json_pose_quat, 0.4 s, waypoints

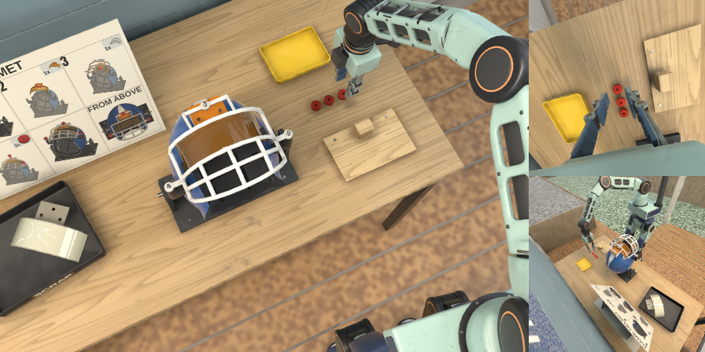R 650 4 790, 1 0 -100, -99 -14 -1, 38. Base. Camera 115 367 1976, 30 -9 -95, -29 -96 0
{"arm": {"position": [0.650, 0.004, 0.790], "rotation": [0.003, -0.755, 0.656, -0.002], "gripper": 0.038}, "base": [0.000, 0.000, 0.000]}

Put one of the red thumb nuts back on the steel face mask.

{"arm": {"position": [0.648, 0.004, 0.744], "gripper": 0.033}}
